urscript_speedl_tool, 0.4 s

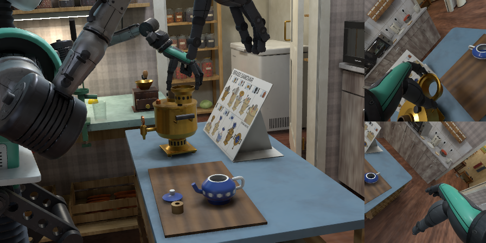R 65 78 752, 0 100 0, 91 -1 42, 96, tips 15 -12 123, 21 106 124, 4 106 125, -13 107 122, -28 104 102. L -7 263 1428, 0 100 0, -100 0 8, 77, tips 15 4 125, 24 -88 126, 6 -87 126, -11 -43 56, -22 -42 51. Base. Camera 546, -1 26 97, 100 5 0

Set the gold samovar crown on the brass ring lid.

speedl(in_tool([0.000, 0.000, 0.000, 0.00, 0.00, 0.00]), a=5) # right
rq_move(0) # right
set_thumb([0.000, 0.000, 0.000]) # right
set_index([0.000, 0.000, 0.000]) # right
set_middle([0.000, 0.000, 0.000]) # right
set_ring([0.000, 0.000, 0.000]) # right
set_little([0.000, 0.000, 0.000]) # right
speedl(in_tool([-0.214, 0.067, -0.075, 0.00, -0.01, -0.08]), a=5) # left
rq_move(90) # left
set_thumb([0.000, 0.000, 0.000]) # left
set_index([0.000, 0.000, 0.000]) # left
set_middle([0.000, 0.000, 0.000]) # left
set_ring([0.000, 0.000, 0.000]) # left
set_little([0.000, 0.000, 0.000]) # left
set_base([0.000, 0.000, 0.000])
